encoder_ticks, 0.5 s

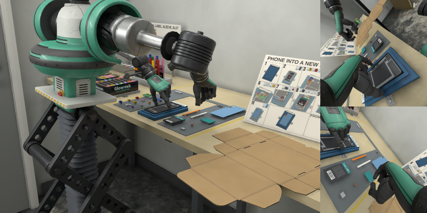R joints 35 85 -54 133 50 -43 34, 390 -231 95, 1 0 -100, 90 43 1, 2, tips 17 34 107, 18 60 108, 6 43 75, -10 40 66, -21 39 60. L joints 75 46 -102 114 66 -31 -21, 393 9 35, 25 -5 -97, -1 100 -5, 58, tips 14 3 124, 15 -96 125, 6 -44 64, -10 -41 57, -22 -42 51. Torso joints 306. Base. Camera -534 -1125 522, 59 74 -32, 78 -63 -1
2448,3017,1431,3561,2621,1560,2433,2,17,34,107,18,60,108,6,43,75,-10,40,66,-21,39,60,2904,2568,888,3340,2805,1698,1814,58,14,3,124,15,-96,125,6,-44,64,-10,-41,57,-22,-42,51,306,0,0,2048

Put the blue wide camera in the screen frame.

2448,3017,1431,3562,2620,1560,2433,3,17,33,107,18,59,108,6,44,74,-9,40,66,-21,39,60,2916,2582,895,3361,2815,1686,1815,55,16,0,124,15,-94,125,6,-43,74,-10,-40,66,-21,-39,59,306,0,0,2048
